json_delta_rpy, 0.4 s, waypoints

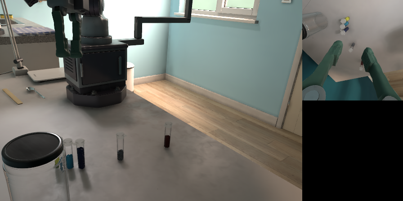R 311 -198 256, 22 -10 -97, -64 74 -22, 40. Camera 868 -379 371, -74 55 -38, 58 81 4

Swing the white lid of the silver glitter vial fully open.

{"arm": {"position": {"x": 38.5, "y": 7.2, "z": -25.6}, "rotation": {"roll": 0.0, "pitch": 3.9, "yaw": 27.3}}}
